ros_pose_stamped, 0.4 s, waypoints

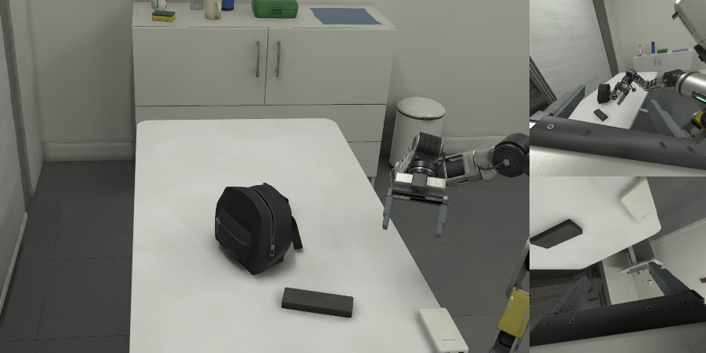R 412 -308 196, 78 29 -56, -31 95 5, 104. L 428 67 437, -22 -97 -7, -87 23 -43, 110. Camera 1678 181 1008, -72 -51 -47, -60 80 5
right_pose: {position: {x: 0.4118, y: -0.3081, z: 0.1957}, orientation: {x: -0.128, y: 0.874, z: 0.099, w: 0.458}}
right_gripper: {position: 0.1040}
left_pose: {position: {x: 0.4283, y: 0.0673, z: 0.4368}, orientation: {x: 0.318, y: -0.658, z: 0.532, w: 0.427}}
left_gripper: {position: 0.1100}

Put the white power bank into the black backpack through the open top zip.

right_pose: {position: {x: 0.4229, y: -0.2299, z: 0.0725}, orientation: {x: -0.327, y: 0.875, z: 0.121, w: 0.336}}
right_gripper: {position: 0.1010}
left_pose: {position: {x: 0.4283, y: 0.0674, z: 0.4368}, orientation: {x: 0.318, y: -0.658, z: 0.532, w: 0.427}}
